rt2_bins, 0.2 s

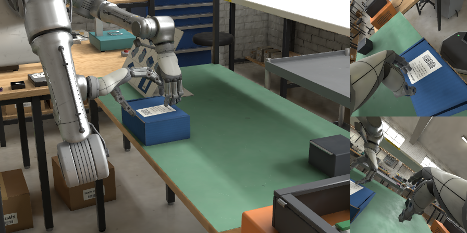R 367 -68 981, 74 1 -67, 67 0 74, 99, tips 9 -7 134, 24 109 136, 7 108 135, -11 109 131. L 515 149 893, -1 26 -97, -5 97 26, 50, tips 13 -18 134, 25 -85 136, 7 -84 136, -12 -85 132. Base. Camera -110 -1514 1477, 35 87 -35, 93 -38 -2

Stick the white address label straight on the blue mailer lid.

0 128 128 128 128 128 128 12 128 128 128 128 128 128 128 128 128 128 128 128 127 147 128 128 128 128 133 128 128 128 129 129 128 128 129 128 128 128 128 128 128 128
